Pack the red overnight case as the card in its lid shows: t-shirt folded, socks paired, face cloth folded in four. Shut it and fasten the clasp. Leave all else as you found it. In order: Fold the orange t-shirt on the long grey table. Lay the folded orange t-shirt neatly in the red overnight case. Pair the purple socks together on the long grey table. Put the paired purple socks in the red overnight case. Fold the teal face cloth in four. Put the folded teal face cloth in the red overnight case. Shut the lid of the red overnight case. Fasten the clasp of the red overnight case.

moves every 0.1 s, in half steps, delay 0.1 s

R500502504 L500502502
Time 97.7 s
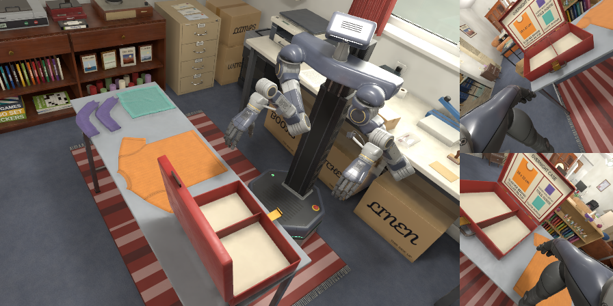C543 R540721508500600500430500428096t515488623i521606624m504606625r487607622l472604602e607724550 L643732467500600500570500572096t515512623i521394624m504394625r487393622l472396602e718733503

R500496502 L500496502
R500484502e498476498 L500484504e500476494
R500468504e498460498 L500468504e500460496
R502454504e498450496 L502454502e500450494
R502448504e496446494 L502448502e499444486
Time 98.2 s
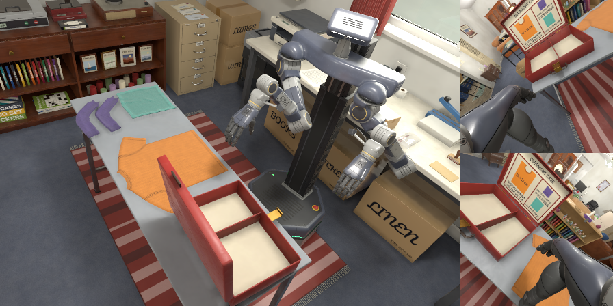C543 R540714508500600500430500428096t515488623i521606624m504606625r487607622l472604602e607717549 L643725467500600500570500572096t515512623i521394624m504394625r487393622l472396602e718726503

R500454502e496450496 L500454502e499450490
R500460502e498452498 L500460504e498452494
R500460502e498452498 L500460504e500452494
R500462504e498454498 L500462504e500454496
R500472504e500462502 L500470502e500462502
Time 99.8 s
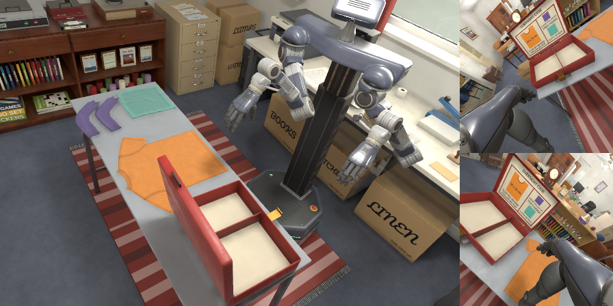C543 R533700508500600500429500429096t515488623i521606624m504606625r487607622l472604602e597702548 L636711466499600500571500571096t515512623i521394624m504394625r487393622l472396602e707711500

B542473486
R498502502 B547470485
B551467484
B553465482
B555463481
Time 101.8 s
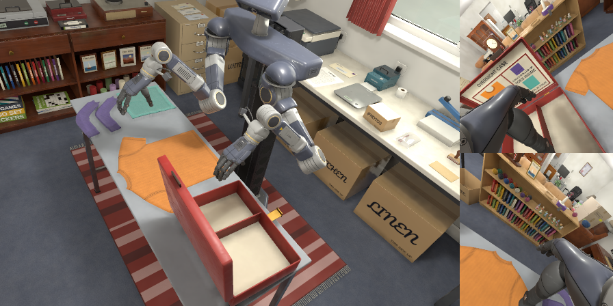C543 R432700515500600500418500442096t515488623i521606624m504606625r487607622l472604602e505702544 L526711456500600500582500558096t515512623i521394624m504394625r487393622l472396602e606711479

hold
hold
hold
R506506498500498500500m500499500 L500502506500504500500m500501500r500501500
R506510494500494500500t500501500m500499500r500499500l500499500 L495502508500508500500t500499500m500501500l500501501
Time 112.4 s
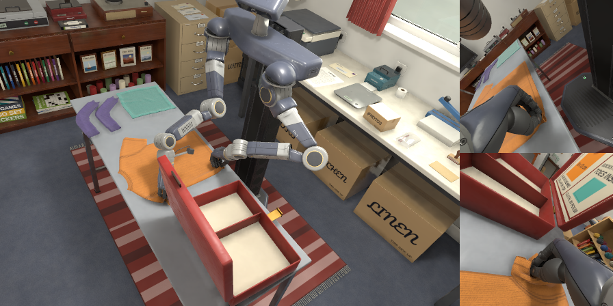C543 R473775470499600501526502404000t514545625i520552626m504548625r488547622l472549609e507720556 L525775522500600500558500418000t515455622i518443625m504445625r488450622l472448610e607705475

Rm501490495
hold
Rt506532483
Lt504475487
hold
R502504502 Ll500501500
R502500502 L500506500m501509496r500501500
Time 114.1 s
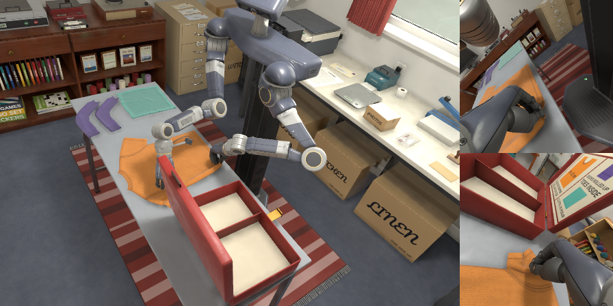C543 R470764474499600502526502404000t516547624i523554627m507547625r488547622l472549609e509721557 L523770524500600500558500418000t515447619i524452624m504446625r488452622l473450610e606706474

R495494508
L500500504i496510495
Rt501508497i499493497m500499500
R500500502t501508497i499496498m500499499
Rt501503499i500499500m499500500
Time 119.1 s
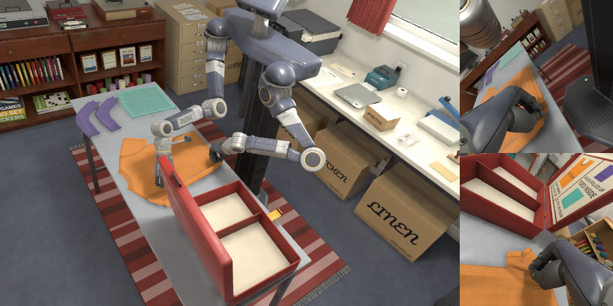C543 R470763475499600502526502404000t513541623i522549625m504549625r488551622l472553609e509721557 L522769525500600500558500418000t516447619i525453623m504446625r488452622l473450610e605706474

R504502494t500495500i501510502m500506500r500505500l500505500
R507502492498500500500t500491501i501512502m500508501r500507500
R509506491496500500500t500493500i500509500m500506500l500505500
R509508489496500498500t501493501i500511500m500507500r500507500l500506500
R509510489496500498500t501497500i499506498
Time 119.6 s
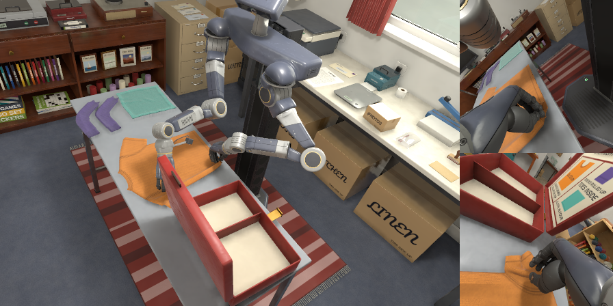C543 R472764472500600499527499404010t513533623i522558626m504558625r488558622l472560609e509720556 L522769525500600500558500418000t516447619i525453623m504446625r488452622l473450610e605706474

R509512485496500500500t501495500i499507499m500507500r500507500l500507500
R509514485496500500500t500496500i499504499l501506500e503490492
R509516485494500500500t500495501i500505500m500506500r500506500l501507500
R509518487t500495501i500505500m500505500r500505500l500506500
R509520487498500500500
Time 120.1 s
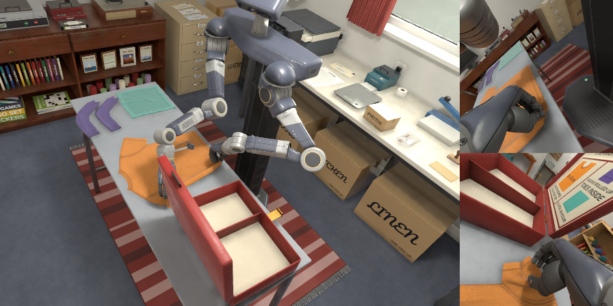C543 R474768467501600496527496404026t514526624i522568625m504567625r488567622l473570609e509719556 L522769525500600500558500418000t516447619i525453623m504446625r488452622l473450610e605706474

R507522486t501498500i499502500m500503500r500503500l500503500 L500502502
R505524490t501499500
R502522494
R502518498
R500514502
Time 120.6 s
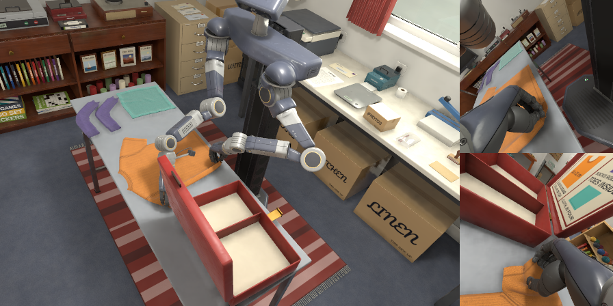C543 R475773464501600495526495404031t515524624i521569625m504570625r488570622l473572609e507719555 L522769525500600500558500418000t516447619i525453623m504446625r488452622l473450610e605706474

R500514504
R500512502
hold
hold
hold
hold
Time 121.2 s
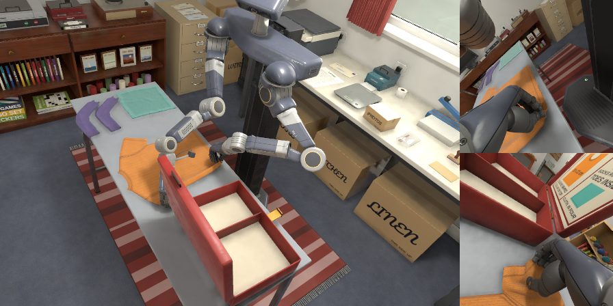C543 R475775464501600495526495404031t515524624i521569625m504570625r488570622l473572609e506719555 L522769525500600500558500418000t516447619i525453623m504446625r488452622l473450610e605706474

Rt500503500i500498500r500494500l500494500
R499508508t500507499i500496500m500498500
Rt501512498i500494499
R501508508t501512497i500494498m500496499r500497500l500497500
R501508508i500495499r500497500l500497500
R499506508t500505499m500497499
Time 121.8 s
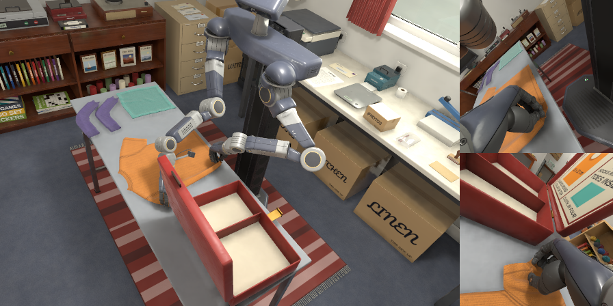C543 R475775465501600495526495404015t516535622i521563624m504567625r488564622l472566609e507720556 L522769525500600500558500418000t516447619i525453623m504446625r488452622l473450610e605706474

R499504508i500498500
R499504508m500498500r500499500l500499500
R499504508t500502500i500498500m500498500r500498500l500498500
R499504508i500498500m500498500
R499504508t500502500i500497500m500498500r500498500l500498500
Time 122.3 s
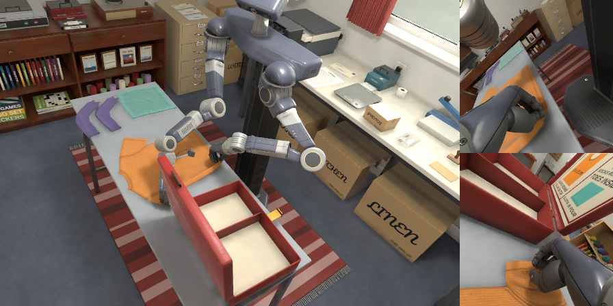C543 R475775466501600495526495404008t516539622i521561624m504564624r488561622l472563609e507720556 L522769525500600500558500418000t516447619i525453623m504446625r488452622l473450610e605706474

R499504508m500498500r500498500l500498500
R499504508t500502500i500497499m500498500r500498500l500498500
R501504508m500498500r500498500l500498500
Rt500502500m500498500
Ri500498500r500498500l500499500
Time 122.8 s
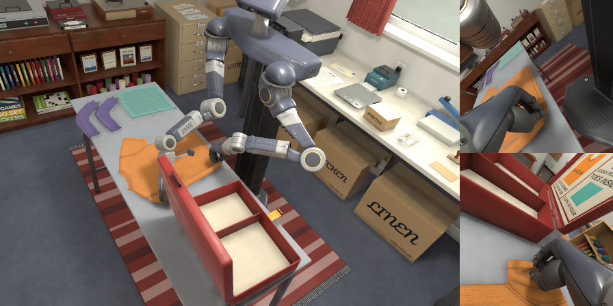C543 R474775468501600495526495404003t516542622i521558624m504561624r488558622l472560609e508721557 L522769525500600500558500418000t516447619i525453623m504446625r488452622l473450610e605706474

Rl500499500
Rt500502499m500498500l500499500
Ri500497499r500498499l500498500
hold
R500504504
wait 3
R500500502t500507498i500495499m500498500
R500496502t500508497
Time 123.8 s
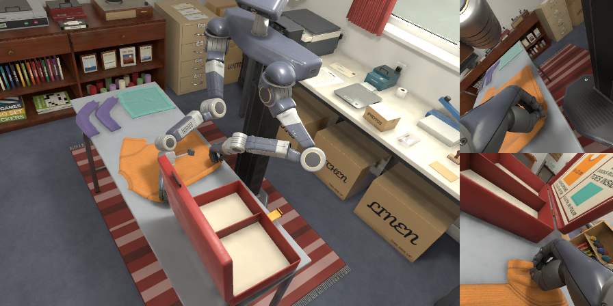C543 R474775468501600495527495404001t516542621i521557624m504558624r488555621l472557609e508721557 L522769525500600500558500418000t516447619i525453623m504446625r488452622l473450610e605706474

R500492502m500498499
R502488502t501509497i500493498m500498499r500499500l500499500
R500484504
R498482504
R496478504m500498500r500499500l500499500
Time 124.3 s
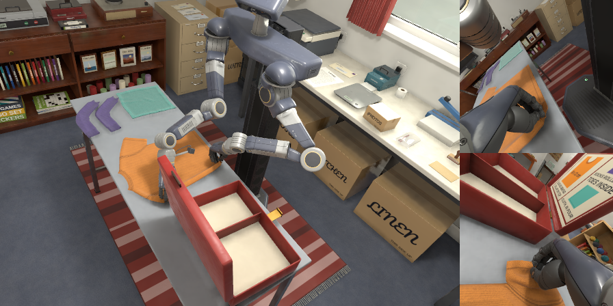C543 R474771468501600495526495404000t516544622i522557625m504556624r488555621l472556609e508721557 L522769525500600500558500418000t516447619i525453623m504446625r488452622l473450610e605706474

R496476506i499492497
R493474508t501509497r500499500
R493474510r500499500l500499500
R491474509e505490492
R491476511i499491497m500498499r500499500
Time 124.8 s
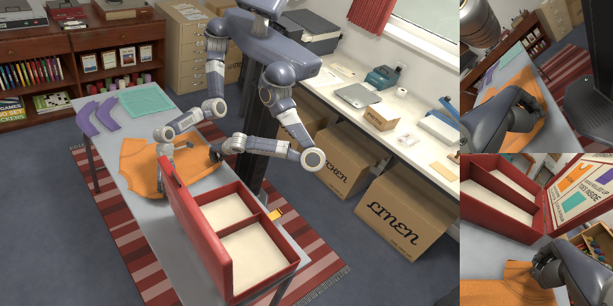C543 R472764469501600495526495404000t516544622i521558625m504555624r488553621l472555609e509720556 L522769525500600500558500418000t516447619i525453623m504446625r488452622l473450610e605706474

R491478513
R489480515l501499500
R489484513t501509496r500499500
R491486513m500499500
R491488511
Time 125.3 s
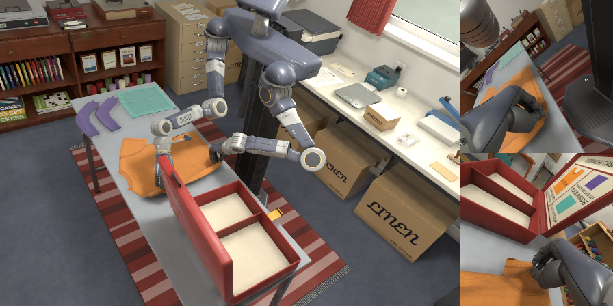C543 R469759472501600495526495404000t516544622i521557625m504555624r488552621l473554609e509720556 L522769525500600500558500418000t516447619i525453623m504446625r488452622l473450610e605706474

R493492510
R495494508
R495494508
hold
hold
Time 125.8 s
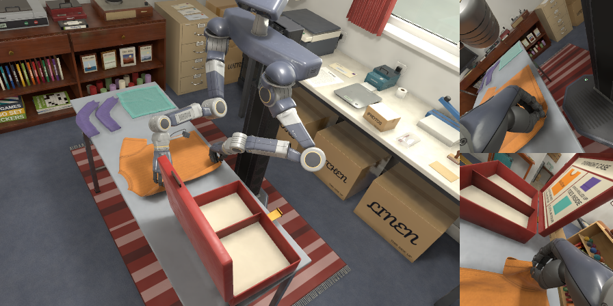C543 R468757474501600495526495404000t516544622i521557625m504554624r488552621l473554609e509720556 L522769525500600500558500418000t516447619i525453623m504446625r488452622l473450610e605706474

hold
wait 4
R498496506498500500500 L500500504
R493492512 L500498506
R493492514498500498500 L498496506498500498500
R491490513 L498496506
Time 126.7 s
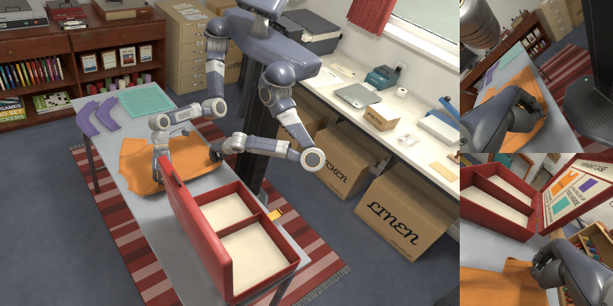C543 R467755475502600494526494404000t516544622i521557625m504554624r488552621l473554609e508720556 L522768525501600499558499418000t516447619i525453623m504446625r488452622l473450610e605706474

R489490515498500500500 L497494508498500500500
R489488515496500500500 L495494510498500500500
R489486519496500500500 L495494510498500500500
R486486521496500500500 L495494510496500498500
R482488523496500498500 L495494512
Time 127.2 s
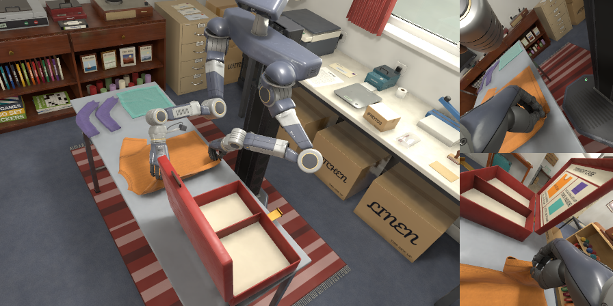C543 R463752479502600491526491404000t516544622i521557625m504554624r488552621l473554609e508721557 L521766527502600497558497418000t516447619i525453623m504446625r488452622l473450610e602708473

R480490527496500498500 L493494514496500498500
R480492531494500500500e498500500 L491494513496500498500
R480494533494500498500 L491496515496500498500
R477496534494500498500 L493500518496500498500
R473502536494500498500 L491502519494500496500
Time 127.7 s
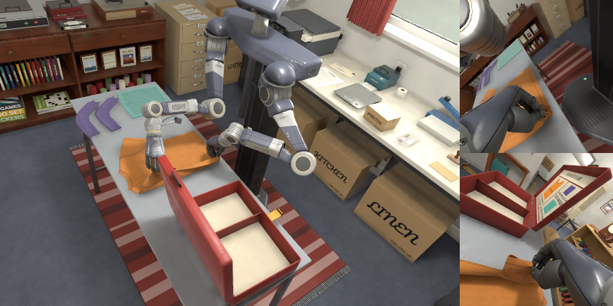C543 R457749487504599486526486405000t516544622i521557625m504554624r488552621l473554609e507723559 L519765530504600494558493419000t516447619i525453623m504446625r488452622l473450610e596713473

R471508540492500499500 L489504519492500495500
R471514542492500497500 L486506521492500495500
R473518542492500497500 L488508521492500495500
R475520540492500497500 L490508521492500495500e463532515
R475520536492500497500 L490508521494500496500
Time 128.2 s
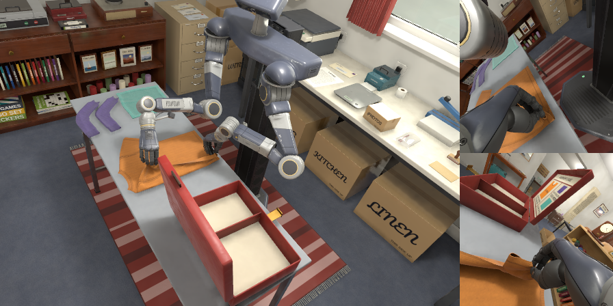C543 R450753497506598479526478406000t516544622i521557625m504555624r488552621l473554609e503727563 L515766535509599487557485419000t516447619i525453623m504446625r488452622l473450610e586721475

R478520532492500497500 L491510519494500496500
R482524531492500499500 L493510518494500498500
R484526529494500500500e494504506 L493510514494500498500
R484526525494500498500 L493512514496500498500
R486526521494500498500 L495512512496500498500
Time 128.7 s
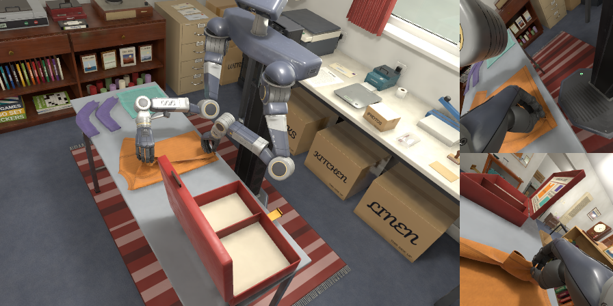C543 R444759505508596472525471408000t516544622i521557625m504555624r488552621l473554609e501729566 L513768539512598483557479420000t516447619i525453623m504446625r488452622l473450610e579726478

R489526519496500500500 L495512510496500498500
R491522517496500500500 L495510510496500498500
R493522516496500500500 L497508508
R493520514 L498510506498500500500
R495518510498500500500 L500510506498500500500
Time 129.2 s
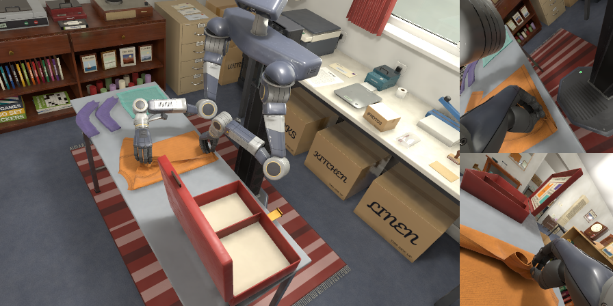C543 R441765509508595469525468409000t516544622i521557625m504555624r488552621l473554609e499731569 L512770540514597480556476421000t516447619i525453623m504447625r488452622l473450610e575728480

R495516510496500498500 L500508506498500498500
R495514508 L500506506
R497512508498500500500 L500506506
R500508506
hold
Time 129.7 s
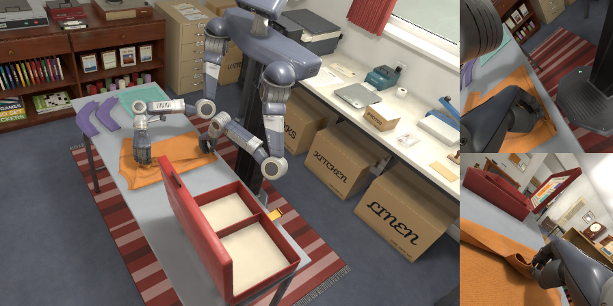C543 R440768510509594467525466409000t516544622i521557625m504555624r488552621l473554609e498732570 L511772541515597479556475421000t516447619i525453623m504447625r488452622l473450610e574729481

R500502500
hold
L500502500498500500500
hold
R500504502 L502504502
R500508502
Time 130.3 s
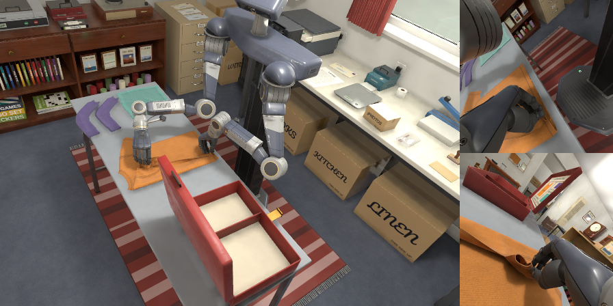C543 R440768510509594467525466409000t516544622i521557625m504555624r488552621l473554609e498732570 L511772541515597479556474421000t516447619i525453623m504447625r488452622l473450610e574730482

R500512502 L502506502
R498514502 L500508502
R498512502
R500510502 L500504504
R500506502t501508497 Lt503486492i495508496m500508497r499499500l500499500
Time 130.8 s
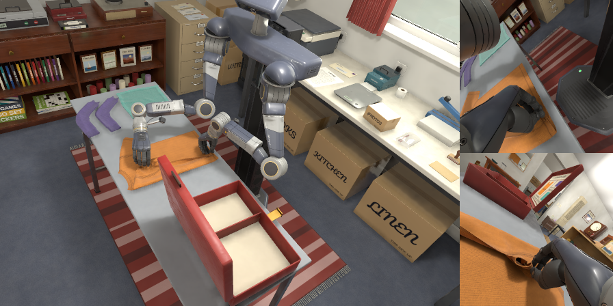C543 R440771510509594467525466409000t516544622i521557625m504555624r488552621l473554609e498732570 L511773542515597478556474421000t516447619i525453623m504447625r488452622l473450610e574730482

R500504504t501506498i499492498 Lt501497499i496502499m500504499r499496500l499496500
R498502504t500505498i499493498m501500500r500501500 L500504504t500512504i497494501m500497500r500493500l499493500
Rt500499500i500496499m500502501r500503500l499503500 Lt501517505i500491502m501495501r500493500l500492500
R500500504t500492502i500503500m500506502r500508500l499508500 L500502504t502522506i500488502m501493501r500492500l500493500
R500500506t500490502i500504500m499506501r500509500l500508500 L498502506t504521505i500489502m501495500r500494500l500494500
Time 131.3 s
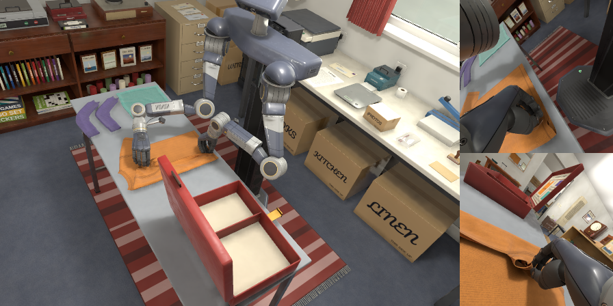C543 R439772511509594467525466409000t515541623i521557625m504557625r488555621l472557609e497732571 L511773542515597479556474421001t513459623i522445625m504442625r487444621l472441609e573730482

R497500508t500486502i500508500m500508500r500509500l499509500 L497502508t502511502i499493501m500495500r500493500l500494500
R497500510t499491501m500505500r500506500l500506500 L497502508t500503500
R497500512t500493500i500507500m500506500r500507500l500507500 L495502510t500502499i500495500m500496500r500495500l500495500
R495500514i500504500 L493502512m500497500
R493496518t500495500i500505500m500505500r500505500l501506500 L491498515t500504500i500495500m500495500r500495500l500495500
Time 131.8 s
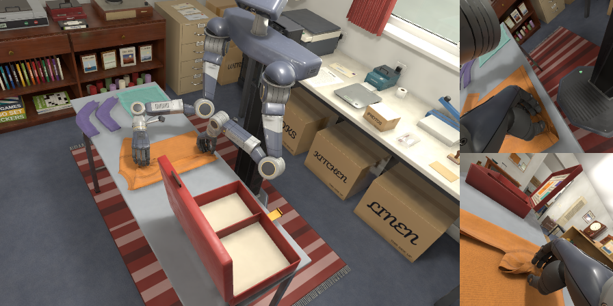C543 R438771513509594467525466409024t515528624i521566625m504566625r488567621l472568609e497732571 L509773544515597478556474421020t515471624i521436625m504436625r487435621l472434610e571732484

R490490521502500500500 L488492521502500502500i500497500m500497500
R493484520508500503500m500503500r500502500 L489490519504500502500t500503500i500498500m500497500
R495478514512500503500e497490486 L495488512506500504500m500499500
R497476508514500503500t500499500i500501500r500501500 L498486506508500507500i500499500m500499500r500499500l500499500
R498476504514500503500 L500486504508500507500
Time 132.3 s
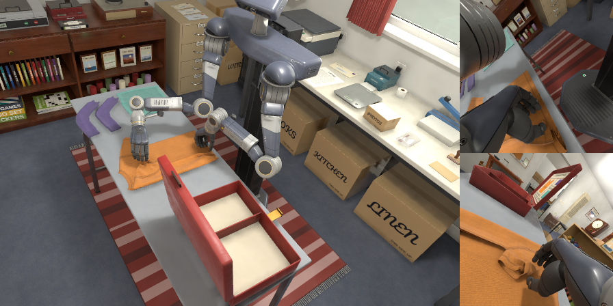C543 R436766518507596474525473407031t515524624i521570625m504570625r488570621l473572609e496731570 L507769548512598483557479420027t515474624i521432625m504432625r487432622l472430610e570733487

R500476504512500505500m500501500r500501500l500501500 L500486504508500505500t500501500i500499500l500499500e510500501
R500474504510500505500 L500484504508500505500e510500503
R502474504510500503500t500499500 L502484502506500504500m500499500l500499500
R500478502510500501500 L502486502504500504500
R500480502508500503500 L500488502504500502500
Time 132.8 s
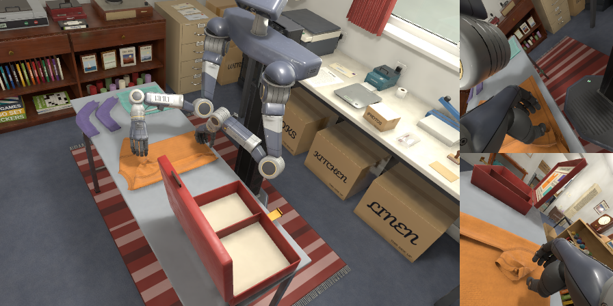C543 R436759519504599484526484405033t515523624i521570625m504571625r488571621l473573609e495730567 L506765549507599488557486419029t515475624i521431625m504431625r487431622l472429609e573733486

R500480502508500503500 L500490502504500502500
R502482500i500501500r500501500l500501500 L502490502504500502500r500499500
R502484500506500500500 L502492500504500502500
R502486500 L502492500
R500488502504500502500 L502494500502500502500
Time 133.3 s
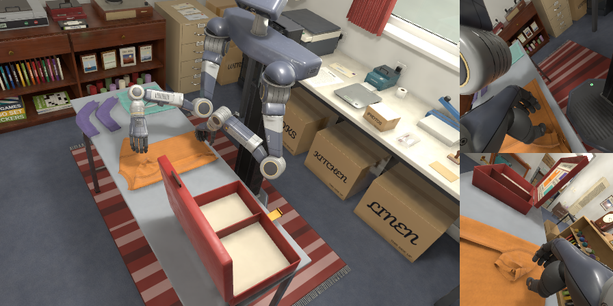C543 R436754519503599490526490404033t515523624i521571625m504571625r488572621l473574609e494728566 L506762549506600492558490419029t515475624i521431625m504431625r487430622l472429609e574732485

R500492502 L502496502
R502496502502500500500
R502500502
hold
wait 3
L504502500
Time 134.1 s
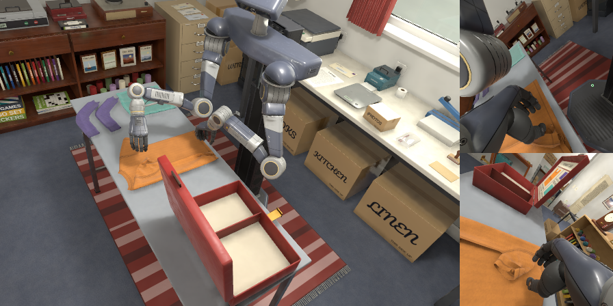C543 R435753519502600492526491404033t515523624i521571625m504571625r488572621l473574609e494728565 L506761549505600493558491419029t515475624i521431625m504431625r487430622l472429609e574732485

hold
hold
hold
R497500514500498500500 L502498496
R494498526 L503494490502498500500t500501500i500499500l500499500
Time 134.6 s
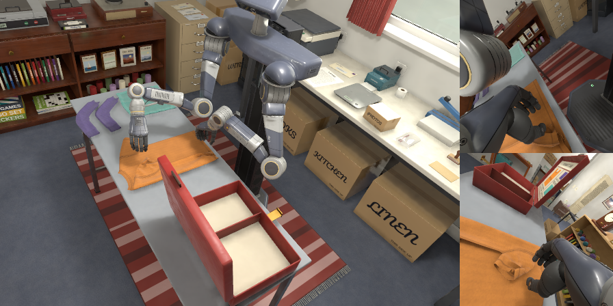C543 R435753520502600492527492404033t515523624i521571625m504571625r488572621l473574609e493728565 L506760548505600493558491419029t515475624i521431625m504431625r487430622l472429609e574731484

R494496532500498500500 L503492486
R493496534502496500500 L503490486500496502500
R493496536502496500500 L503490484500496502500
R491494537502496500500 L501490484502496502500
R491494541502496502500e486496499 L499488482
